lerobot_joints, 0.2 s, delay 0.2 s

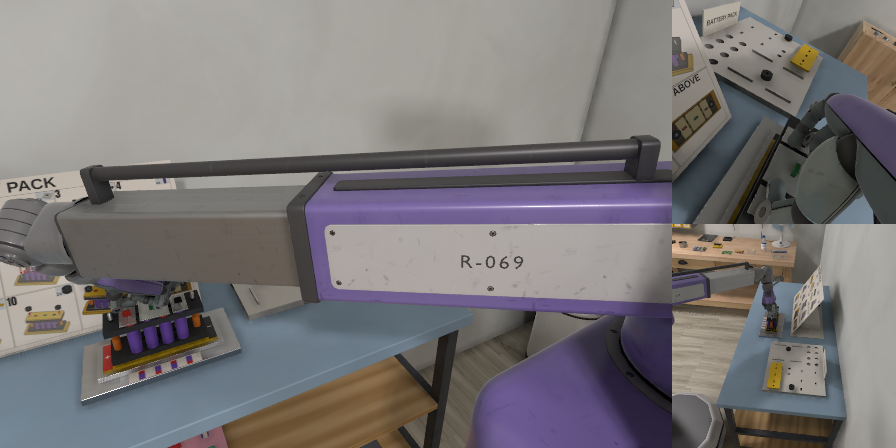R joints -46 83 240 -36 -101 140, 619 401 915, 27 -1 -96, 0 -100 1, 17, tips 18 22 105, 17 74 105, 7 33 71, -8 30 66, -18 31 58. Torso joints 691. Base. Camera -9 409 1317, 79 -45 -42, -50 -87 0
{"j1.pos": -45.7, "j2.pos": 83.1, "j3.pos": 240.5, "j4.pos": -36.3, "j5.pos": -100.8, "j6.pos": 139.6, "grip.pos": 18, "thumb_x.pos": 17.6, "thumb_y.pos": 21.5, "thumb_z.pos": 104.7, "index_x.pos": 17.0, "index_y.pos": 74.4, "index_z.pos": 105.1, "middle_x.pos": 6.8, "middle_y.pos": 32.7, "middle_z.pos": 71.3, "ring_x.pos": -7.8, "ring_y.pos": 29.6, "ring_z.pos": 65.5, "little_x.pos": -17.7, "little_y.pos": 31.1, "little_z.pos": 57.9, "t1.pos": 690.7, "forward.pos": 0.0, "left.pos": 0.0, "turn_left.pos": 0.0}

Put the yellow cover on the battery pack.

{"j1.pos": -45.8, "j2.pos": 85.8, "j3.pos": 237.2, "j4.pos": -36.6, "j5.pos": -103.0, "j6.pos": 138.1, "grip.pos": 23, "thumb_x.pos": 16.6, "thumb_y.pos": 19.0, "thumb_z.pos": 105.5, "index_x.pos": 17.0, "index_y.pos": 75.6, "index_z.pos": 105.2, "middle_x.pos": 6.8, "middle_y.pos": 35.9, "middle_z.pos": 84.8, "ring_x.pos": -8.7, "ring_y.pos": 28.6, "ring_z.pos": 73.3, "little_x.pos": -17.8, "little_y.pos": 31.8, "little_z.pos": 67.8, "t1.pos": 690.6, "forward.pos": 0.2, "left.pos": -0.1, "turn_left.pos": 0.0}
